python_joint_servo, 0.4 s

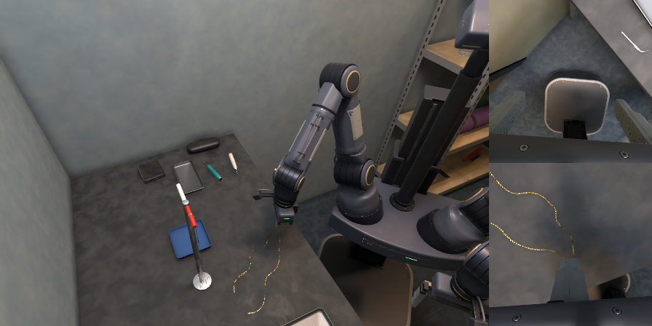R joints 16 -1 -11 123 -27 48 51, 302 -381 95, 4 -5 -100, -87 -48 -1, 0. L joints -26 26 0 93 -19 71 34, 439 78 181, 0 0 -100, 0 -100 0, 110. Torso joints 447. Base. Camera 903 -229 964, -66 -30 -69, -41 91 0
right.servo_j([0.276, -0.016, -0.185, 2.154, -0.471, 0.831, 0.887])
right.gripper.move(0.000)
left.servo_j([-0.459, 0.454, -0.001, 1.624, -0.330, 1.243, 0.593])
left.gripper.move(0.110)
torso.move(0.447)
base.move(0.000, 0.000, 0.000)

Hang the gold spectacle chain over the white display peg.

right.servo_j([0.210, -0.160, -0.108, 1.995, -0.482, 1.091, 0.847])
